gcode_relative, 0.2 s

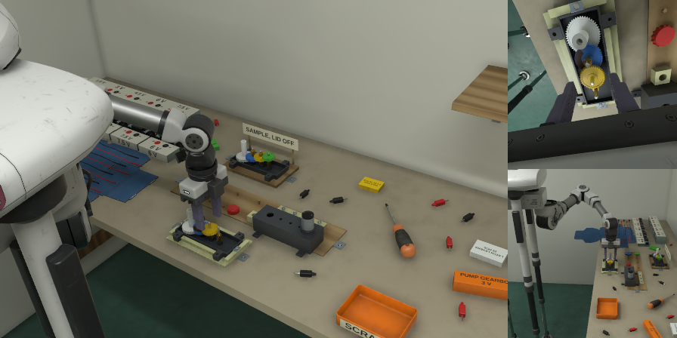R 618 -29 75, -1 -1 -100, 99 -13 -1, 48. Camera -229 -677 892, 72 44 -55, 49 -87 -6

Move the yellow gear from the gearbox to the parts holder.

G91 G1 X-0.4 Y-0.2 Z-13.6
